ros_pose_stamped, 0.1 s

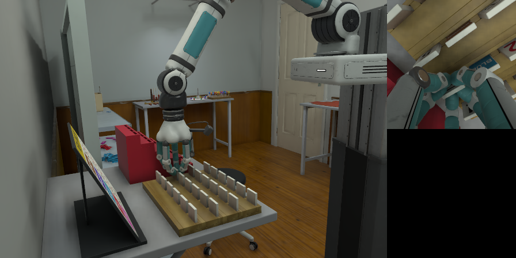R 606 167 29, 0 0 -100, 93 37 0, 12, tips 0 -12 145, 12 -6 146, 8 12 146, -8 12 146, -12 -6 146. Camera 596 968 324, -5 -98 -22, -100 6 -3
pose: {position: {x: 0.6059, y: 0.1674, z: 0.0289}, orientation: {x: -0.561, y: -0.827, z: 0.002, w: 0.001}}
gripper: {position: 0.0116}
thumb: {thumb_x: 0.0000, thumb_y: -0.0124, thumb_z: 0.1449}
index: {index_x: 0.0120, index_y: -0.0059, index_z: 0.1457}
middle: {middle_x: 0.0079, middle_y: 0.0122, middle_z: 0.1461}
ring: {ring_x: -0.0078, ring_y: 0.0122, ring_z: 0.1462}
little: {little_x: -0.0121, little_y: -0.0060, little_z: 0.1456}

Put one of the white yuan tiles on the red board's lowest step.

pose: {position: {x: 0.6061, y: 0.1674, z: 0.0347}, orientation: {x: -0.561, y: -0.827, z: 0.002, w: 0.001}}
gripper: {position: 0.0000}
thumb: {thumb_x: 0.0000, thumb_y: -0.0094, thumb_z: 0.1439}
index: {index_x: 0.0060, index_y: -0.0019, index_z: 0.1427}
middle: {middle_x: 0.0038, middle_y: 0.0052, middle_z: 0.1421}
ring: {ring_x: -0.0038, ring_y: 0.0052, ring_z: 0.1422}
little: {little_x: -0.0071, little_y: -0.0020, little_z: 0.1426}
